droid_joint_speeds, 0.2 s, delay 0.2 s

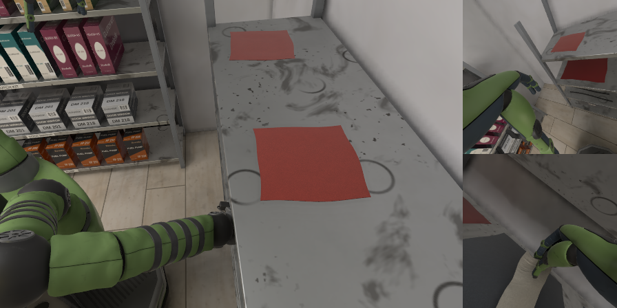R joints -59 -35 -104 119 -7 -24 -52, 448 -750 1031, 40 -33 -85, 77 -38 51, 2, tips 13 30 146, 23 45 144, 5 49 145. L joints -80 13 -15 77 -38 90 58, 354 -70 1487, 0 0 -100, -100 0 0, 118, tips 15 27 141, 23 -110 144, 6 -110 144. Torso joints 526. Camera 46 -899 1765, 52 45 -72, 62 -78 -4

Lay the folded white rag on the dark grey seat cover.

[-0.38, -0.29, -0.29, -0.31, -0.02, -0.03, -0.14, 1.00, 0.000, 0.000, 0.000, 0.000, 0.000, 0.000, 0.000, 0.000, 0.000, 0.00, 0.00, 0.00, 0.00, 0.00, 0.00, 0.00, 0.00, 0.000, 0.000, 0.000, 0.000, 0.000, 0.000, 0.000, 0.000, 0.000, 0.000]
